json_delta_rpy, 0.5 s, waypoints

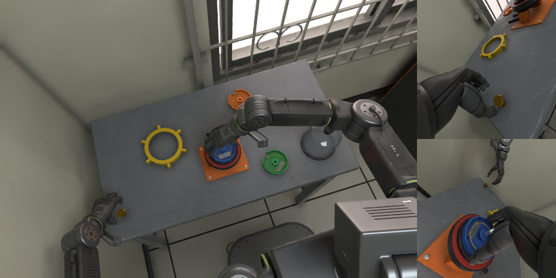R 455 130 105, 3 4 -100, -2 100 3, 80, tips 12 -6 105, 17 87 105, 3 87 106, -10 81 102, -23 78 90. L 368 502 71, 0 0 -100, -92 39 0, 44, tips 13 -11 104, 18 -68 105, 3 -68 105, -11 -68 102, -23 -70 92. Base. Camera 128 219 1044, 37 -5 -93, -29 -96 -6

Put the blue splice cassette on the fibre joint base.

{"right": {"position": {"x": 0.0, "y": 0.0, "z": 40.0}, "rotation": {"roll": -0.3, "pitch": 0.0, "yaw": 0.0}, "thumb": {"thumb_x": 0.1, "thumb_y": -2.1, "thumb_z": -0.4}, "index": {"index_x": 0.3, "index_y": 2.5, "index_z": -0.2}, "middle": {"middle_x": -0.1, "middle_y": 3.0, "middle_z": -0.1}, "ring": {"ring_x": 0.0, "ring_y": 3.1, "ring_z": 0.0}, "little": {"little_x": -0.7, "little_y": 2.6, "little_z": -1.5}}, "left": {"position": {"x": 0.4, "y": -0.6, "z": -0.8}, "rotation": {"roll": -0.2, "pitch": 0.1, "yaw": 0.3}, "grip": 0.56, "thumb": {"thumb_x": 0.1, "thumb_y": 0.4, "thumb_z": 0.0}, "index": {"index_x": 0.0, "index_y": -0.2, "index_z": 0.0}, "middle": {"middle_x": 0.0, "middle_y": 0.4, "middle_z": -0.7}, "ring": {"ring_x": 0.0, "ring_y": -0.4, "ring_z": -0.1}, "little": {"little_x": 0.1, "little_y": 0.0, "little_z": 0.0}}, "base": {"forward": 0.3, "left": -0.5, "turn_left": 0.0}}
